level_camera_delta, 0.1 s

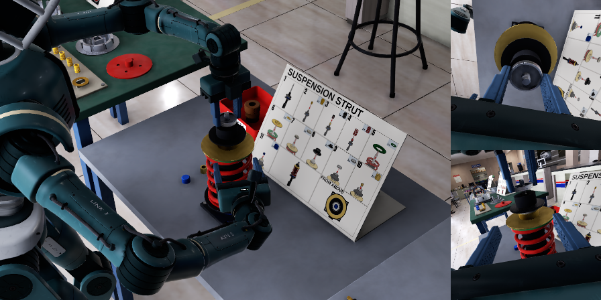R -20 1027 1218, -16 -1 99, 99 0 16, 80. L -39 981 1349, -1 100 1, 85 0 53, 47. Base. Camera 2022, -3 63 78, 100 4 0

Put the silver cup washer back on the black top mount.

R500500500500500500500 L500513500500500500490 B500500500
